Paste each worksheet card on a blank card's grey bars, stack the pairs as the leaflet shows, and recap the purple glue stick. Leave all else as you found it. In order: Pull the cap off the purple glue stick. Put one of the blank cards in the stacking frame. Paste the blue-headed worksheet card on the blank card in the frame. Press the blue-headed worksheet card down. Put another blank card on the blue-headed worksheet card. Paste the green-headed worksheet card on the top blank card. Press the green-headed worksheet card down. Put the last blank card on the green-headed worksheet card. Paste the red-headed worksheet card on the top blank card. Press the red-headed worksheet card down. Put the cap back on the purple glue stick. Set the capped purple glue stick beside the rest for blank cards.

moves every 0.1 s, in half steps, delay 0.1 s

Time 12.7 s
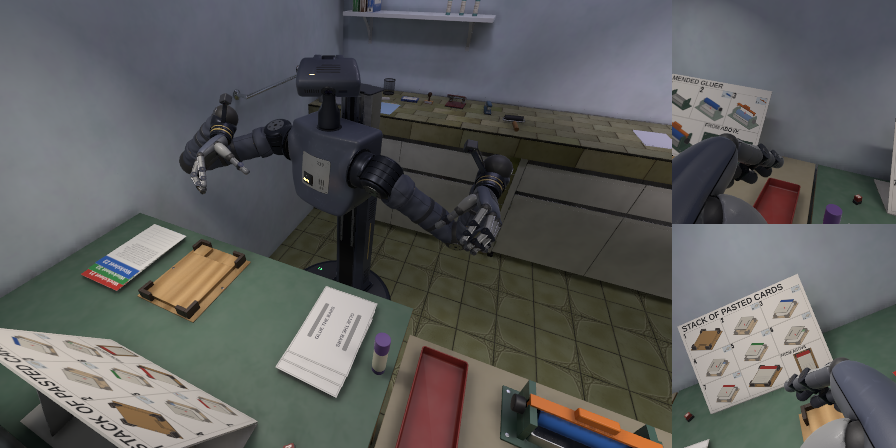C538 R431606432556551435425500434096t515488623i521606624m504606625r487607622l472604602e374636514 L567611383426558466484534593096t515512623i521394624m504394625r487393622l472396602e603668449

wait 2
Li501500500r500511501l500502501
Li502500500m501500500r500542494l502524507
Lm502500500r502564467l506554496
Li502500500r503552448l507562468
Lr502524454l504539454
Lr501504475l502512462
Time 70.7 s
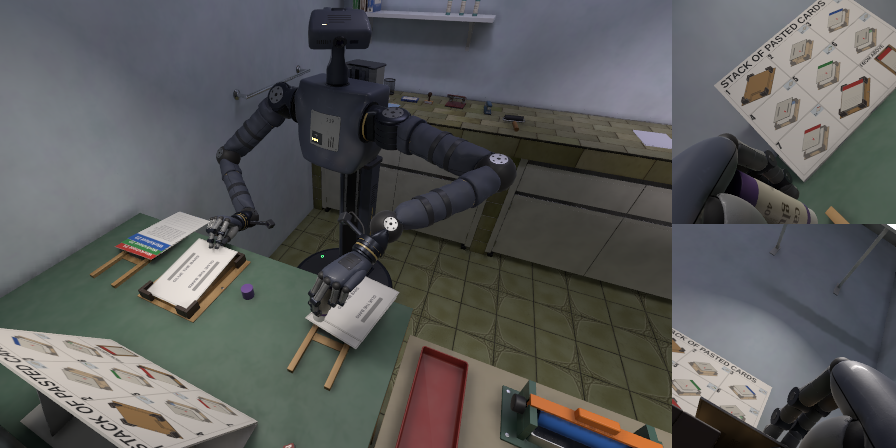C538 R414662428476529407490404473001t513536625i523552625m503552625r490543556l478542551e395647547 L497643359468590469563544564023t515472624i524434625m506433625r490457556l478458551e600596421

R498500493529498495500t501495499i500508500m501508500r500498504l500498503
R499500496529500495500t501497499m502506500r500499504l500499503
R499500497527500494500t502498500m502504500r500498507l501498506 L497498501
R500500506518498498500i501502500m502502500l501499503 L480498508501498498500
R504500518r500500504 L459498516503496497500
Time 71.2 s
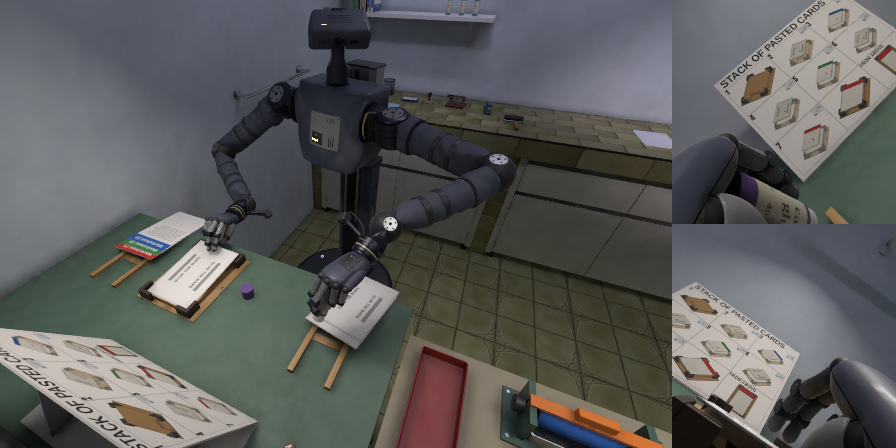C538 R414663427479552417487415450014t514531624i523560625m505560625r490541561l478540555e390642548 L497643359469590469563544564023t515472624i524434625m506433625r490457556l478458551e600596421

R504502525r500500502l500500502 L434496526505494497500
R505504523t500501500r500500502 L415494532506494496500
R506506521 L406494536506492494500
R504506520t500496500i500505501m500504500r500500502l500500502 L401494536508492494500e409508452
R505500529500502500500t500497500 L401494538508492496500e401504456
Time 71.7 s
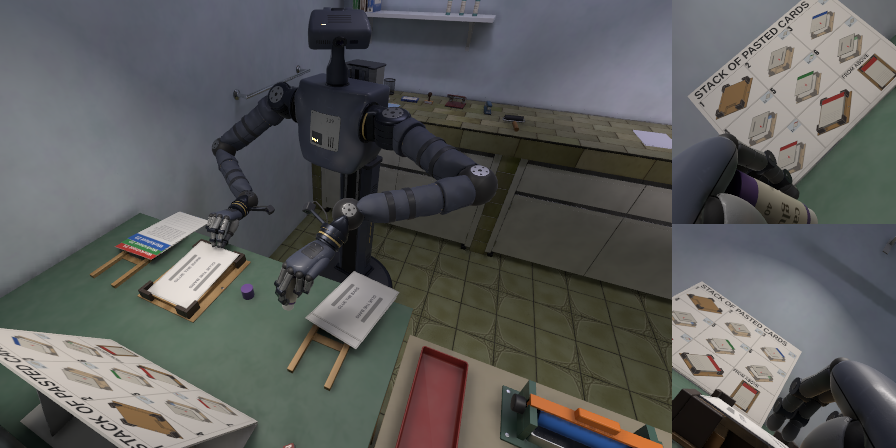C538 R415664432479553418487415449015t515531624i524561625m506561625r490541565l478540558e390641553 L477643367474593472561538570023t515472624i524434625m506433625r490457556l478458551e586599412

R507490542498504499500i500504500 L401492538506492496500e399504462
R503484560495514503500l501499501 L402494539506492494500e393502468
R497478571490524505500 L401492538508492494500e390498475
R493478578487530506500 L401494538508492494500e385500484
R486480580485532506500 L401492536506492496500e384496492
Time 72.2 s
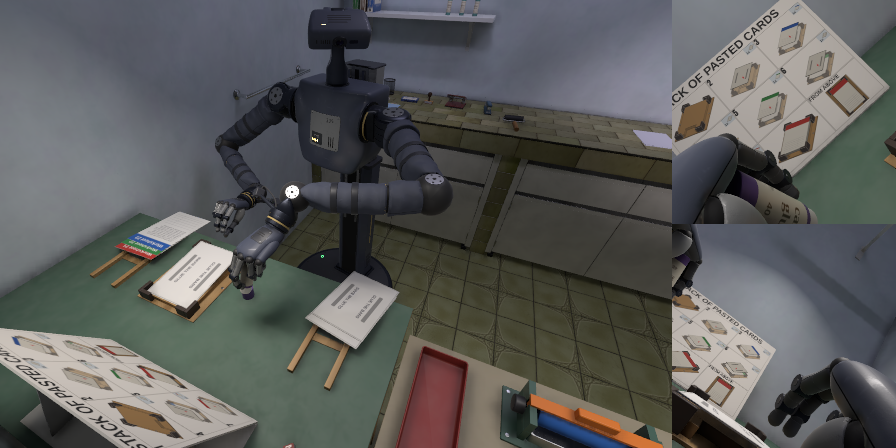C538 R416660447468549419483413455022t515528624i524565625m506565625r490541566l479539560e390641562 L450641377481595478557530577023t515472624i524434625m506433625r490457556l478458551e558600403

R468486582485530506500e505494546 L401494538506492496500
R451490583487524506500e495476551 L401494538508492494500
R436496577487514506500e488456559 L401492538508490494500
R425504572489506507500e486444561 L403494537506492496500
R420506568489502507500e485438556 L403496537506492496500
